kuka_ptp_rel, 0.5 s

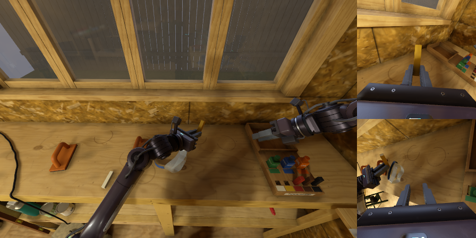R joints 84 88 -79 111 -62 23 116, 479 -309 1228, 32 54 -78, 16 -84 -52, 30. L joints 12 8 -27 107 -31 -37 33, 549 -84 1173, 63 -68 -37, -69 -71 13, 15. Torso joints 929. Base. Head 0 43. Camera 138 -3 1646, 73 0 -68, 0 -100 0

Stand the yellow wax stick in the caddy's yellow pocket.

R: PTP_REL {A1 -0.93, A2 -2.69, A3 0.64, A4 -0.77, A5 4.23, A6 2.89, A7 2.78}
L: PTP_REL {A1 7.84, A2 -0.14, A3 -3.19, A4 -7.17, A5 -11.96, A6 11.23, A7 -4.94}
L: GRIP(12.7)
